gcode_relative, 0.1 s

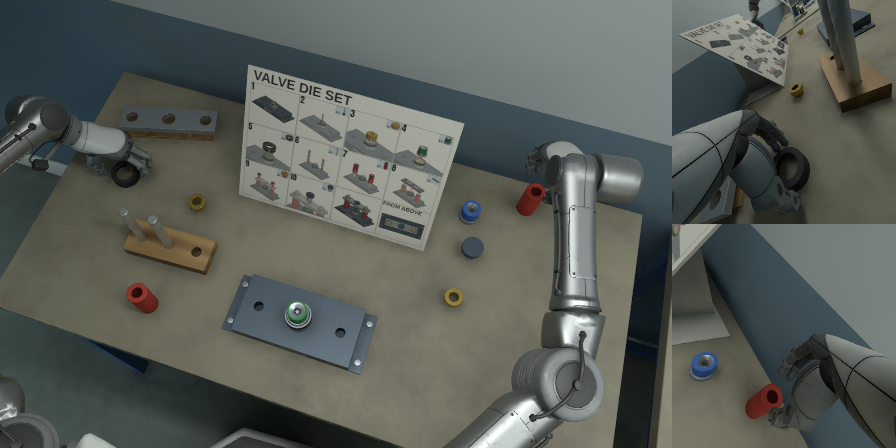R 826 -448 109, 0 0 -100, 90 44 0, 49, tips 13 18 134, 26 83 136, 7 83 136, -11 43 71. L 675 423 22, 0 0 -100, -35 94 0, 69, tips 12 -8 134, 26 -93 135, 7 -93 135, -11 -43 71. Base. Camera 174 -203 1157, 40 11 -91, 26 -97 -1

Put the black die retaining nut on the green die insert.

T1 G91 G1 X0.0 Y0.0 Z0.0 A0.0 B0.0 C0.0 S48.8
T2 G91 G1 X-0.1 Y0.6 Z0.0 A0.0 B0.0 C0.0 S69.6
